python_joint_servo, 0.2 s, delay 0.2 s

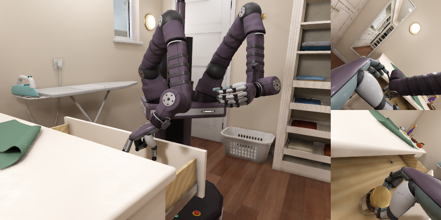R joints -27 54 -30 108 -41 49 147, 555 -286 773, 0 0 -100, -27 -96 0, 52, tips 15 7 140, 23 75 141, 6 73 141, -10 37 57, -23 36 52. L joints -15 33 -25 131 -78 -75 99, 518 6 1017, -27 -95 -12, -96 27 0, 95, tips 15 13 139, 21 -97 141, 4 -97 140, -13 -97 136, -28 -100 121. Torso joints 499. Camera 1293 -356 1134, -95 20 -22, 20 98 1
right.servo_j([-0.475, 0.950, -0.520, 1.887, -0.720, 0.848, 2.572])
right.gripper.move(0.052)
right.move_thumb(0.015, 0.007, 0.140)
right.move_index(0.023, 0.075, 0.141)
right.move_middle(0.006, 0.073, 0.141)
right.move_ring(-0.010, 0.037, 0.057)
right.move_little(-0.023, 0.036, 0.052)
left.servo_j([-0.260, 0.584, -0.438, 2.294, -1.369, -1.302, 1.736])
left.gripper.move(0.095)
left.move_thumb(0.015, 0.013, 0.139)
left.move_index(0.021, -0.097, 0.141)
left.move_middle(0.004, -0.097, 0.140)
left.move_ring(-0.013, -0.097, 0.136)
left.move_little(-0.028, -0.100, 0.121)
torso.move(0.499)

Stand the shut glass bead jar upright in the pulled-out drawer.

right.servo_j([-0.470, 0.965, -0.520, 1.883, -0.721, 0.836, 2.579])
right.gripper.move(0.037)
right.move_thumb(0.016, 0.031, 0.136)
right.move_index(0.021, 0.059, 0.137)
right.move_middle(0.005, 0.062, 0.137)
right.move_little(-0.023, 0.036, 0.051)
left.servo_j([-0.260, 0.586, -0.438, 2.293, -1.369, -1.303, 1.736])
left.move_thumb(0.015, 0.013, 0.140)
left.move_index(0.021, -0.098, 0.140)
